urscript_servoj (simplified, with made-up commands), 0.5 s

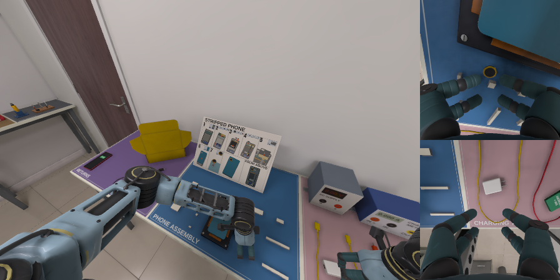R joints 69 98 -86 138 -101 76 -38, 302 -340 130, 0 0 -100, -20 -98 0, 42, tips 19 -29 131, 19 29 131, -19 29 131, -19 -29 131. L joints 65 13 -101 96 63 -68 -85, 359 -62 7, 2 -17 -99, 99 12 0, 24, tips 18 20 109, 19 -20 109, -19 -20 109, -19 20 109. Torso joints 783. Base. Camera 137 20 648, 77 20 -61, 25 -97 0
right: servoj([1.1960, 1.7171, -1.4957, 2.4099, -1.7579, 1.3317, -0.6550])
right: rq_move(160)
right: set_thumb([0.019, -0.029, 0.131])
right: set_index([0.019, 0.029, 0.131])
right: set_middle([-0.019, 0.029, 0.131])
right: set_ring([-0.019, -0.029, 0.131])
left: servoj([1.1399, 0.2238, -1.7546, 1.6705, 1.0926, -1.1814, -1.4775])
left: rq_move(201)
left: set_thumb([0.018, 0.020, 0.109])
left: set_index([0.019, -0.020, 0.109])
left: set_middle([-0.019, -0.020, 0.109])
left: set_ring([-0.019, 0.020, 0.109])
set_torso([0.783])
set_base([0.000, 0.000, 0.0000])

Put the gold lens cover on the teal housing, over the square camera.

right: rq_move(159)
left: servoj([1.1215, 0.2177, -1.7662, 1.6468, 1.0762, -1.1614, -1.4839])
left: rq_move(207)
left: set_thumb([0.018, 0.018, 0.109])
left: set_index([0.019, -0.017, 0.109])
left: set_middle([-0.019, -0.017, 0.109])
left: set_ring([-0.019, 0.017, 0.109])
set_base([0.000, 0.000, 0.0001])
